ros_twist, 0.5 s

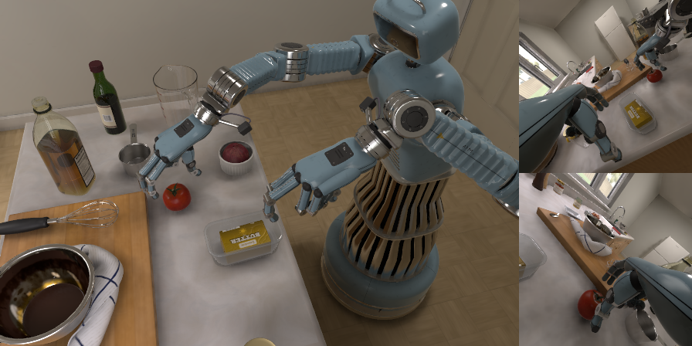R 768 156 79, -1 0 -100, 94 34 -1, 94, tips 16 34 127, 26 144 127, 7 144 127, -9 63 72, -21 61 63. L 540 369 182, 0 0 -100, -100 -8 0, 103, tips 16 -29 126, 26 -149 128, 7 -149 127, -9 -63 72, -20 -61 63. Camera 737 826 778, -17 -67 -72, -97 24 0

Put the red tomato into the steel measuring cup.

right_twist: {linear: {x: 0.000, y: 0.001, z: -0.086}, angular: {x: 0.00, y: 0.00, z: 0.00}}
right_gripper: {position: 0.071}
right_thumb: {thumb_x: 0.001, thumb_y: 0.017, thumb_z: 0.002}
right_index: {index_x: 0.000, index_y: -0.016, index_z: 0.000}
right_middle: {middle_x: 0.000, middle_y: -0.013, middle_z: 0.000}
right_ring: {ring_x: 0.000, ring_y: 0.000, ring_z: 0.000}
right_little: {little_x: 0.000, little_y: 0.000, little_z: 0.000}
left_twist: {linear: {x: 0.000, y: 0.000, z: 0.000}, angular: {x: 0.00, y: 0.00, z: 0.00}}
left_gripper: {position: 0.103}
left_thumb: {thumb_x: 0.000, thumb_y: 0.000, thumb_z: 0.000}
left_index: {index_x: 0.000, index_y: 0.000, index_z: 0.000}
left_middle: {middle_x: 0.000, middle_y: 0.000, middle_z: 0.000}
left_ring: {ring_x: 0.000, ring_y: 0.000, ring_z: 0.000}
left_little: {little_x: 0.000, little_y: 0.000, little_z: 0.000}
